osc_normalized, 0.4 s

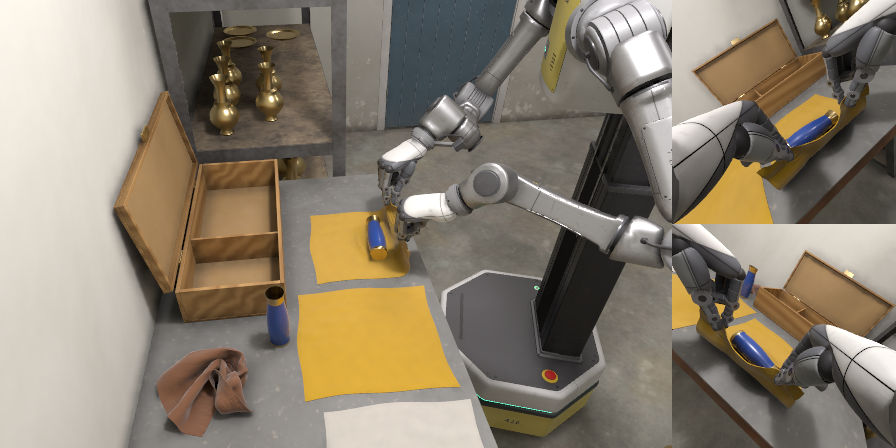R 446 235 74, 9 21 -97, 81 56 20, 0, tips 18 50 135, 17 64 136, 7 49 68, -11 46 60. L 396 372 75, 21 -10 -97, -98 -9 -20, 0, tips 18 -51 135, 17 -61 137, 7 -49 68, -11 -47 60. Base. Camera 365 1200 742, 18 -77 -61, -98 -22 0

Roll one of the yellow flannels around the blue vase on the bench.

[0.151, 0.058, 0.059, -0.062, 0.209, 0.006, 1.00, 0.000, 0.000, 0.000, 0.000, 0.000, 0.000, 0.000, 0.000, 0.000, 0.000, 0.000, 0.000, 0.150, 0.059, 0.056, -0.091, 0.193, -0.009, 0.99, 0.000, 0.004, -0.006, 0.000, 0.000, 0.000, 0.000, 0.000, 0.000, 0.000, 0.000, 0.000, 0.000, 0.000, 0.000]
